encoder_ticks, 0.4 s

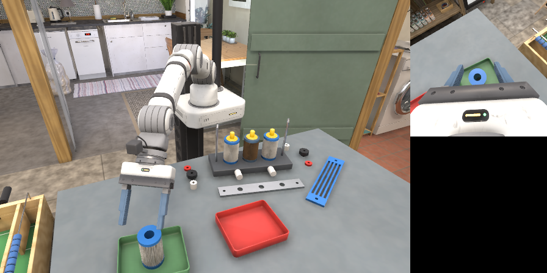R joints 36 62 42 1 32 -1, 788 -521 148, 57 -40 -72, -58 -82 0, 72. Torso joints 494. Camera 1187 -577 583, -76 40 -51, 46 89 0
2454,2753,2523,2055,2412,2037,72,494

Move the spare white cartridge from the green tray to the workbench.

2454,2764,2521,2042,2396,2050,72,494
